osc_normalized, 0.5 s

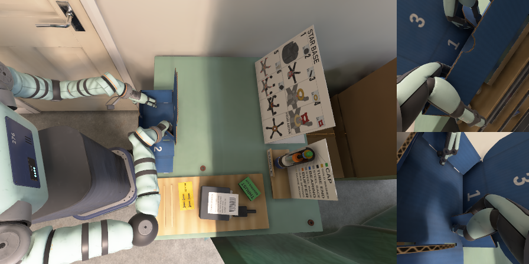R 502 20 18, 15 -14 -98, 76 65 2, 0, tips 15 32 104, 15 42 105, 4 41 104. L 449 183 9, 12 7 -99, -89 46 -8, 76, tips 13 8 104, 17 -88 104, 3 -74 103. Base. Camera 493 -245 930, 15 24 -96, 94 -33 7

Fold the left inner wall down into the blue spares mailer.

[-0.004, -0.005, 0.010, 0.000, 0.000, 0.000, 1.00, 0.000, 0.000, 0.000, 0.000, 0.000, 0.000, 0.000, 0.000, 0.000, -0.001, 0.001, -0.004, 0.000, 0.000, 0.000, -1.00, 0.000, 0.000, 0.000, 0.004, 0.000, 0.003, 0.003, -0.086, -0.012, 0.000, 0.000, 0.000]
